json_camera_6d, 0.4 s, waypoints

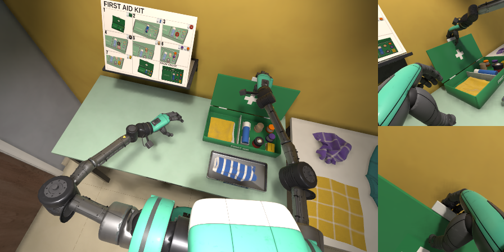R 359 -225 1006, 8 -5 100, 22 -97 -7, 52, tips 15 13 124, 21 80 125, 4 81 125, -13 81 121, -28 82 109. L -65 7 937, 59 26 76, -56 82 15, 73, tips 15 -2 125, 21 -90 125, 4 -90 125, -13 -92 122, -28 -92 108. Base. Camera 1019, 5 -48 -87
{"right": {"position": [0.359, -0.225, 1.006], "rotation": [-0.971, -0.228, 0.068, 0.223, -0.972, -0.072], "gripper": 0.052, "thumb": [0.015, 0.013, 0.124], "index": [0.021, 0.080, 0.125], "middle": [0.004, 0.081, 0.125], "ring": [-0.013, 0.081, 0.121], "little": [-0.028, 0.082, 0.109]}, "left": {"position": [-0.065, 0.007, 0.937], "rotation": [0.586, 0.512, -0.628, -0.558, 0.817, 0.146], "gripper": 0.073, "thumb": [0.015, -0.002, 0.125], "index": [0.021, -0.090, 0.125], "middle": [0.004, -0.090, 0.125], "ring": [-0.013, -0.092, 0.122], "little": [-0.028, -0.092, 0.108]}, "base": [0.000, 0.000, 0.000]}

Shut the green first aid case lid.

{"right": {"position": [0.358, -0.220, 0.999], "rotation": [-0.973, -0.221, 0.065, 0.217, -0.974, -0.073], "gripper": 0.026, "thumb": [0.016, 0.035, 0.121], "index": [0.021, 0.068, 0.124], "middle": [0.004, 0.073, 0.124], "ring": [-0.013, 0.077, 0.121], "little": [-0.028, 0.079, 0.109]}, "left": {"position": [-0.065, 0.007, 0.937], "rotation": [0.586, 0.512, -0.628, -0.558, 0.817, 0.146], "gripper": 0.073, "thumb": [0.015, -0.003, 0.125], "index": [0.021, -0.091, 0.125], "middle": [0.004, -0.091, 0.125], "ring": [-0.013, -0.092, 0.122], "little": [-0.028, -0.093, 0.108]}, "base": [0.000, 0.000, 0.000]}
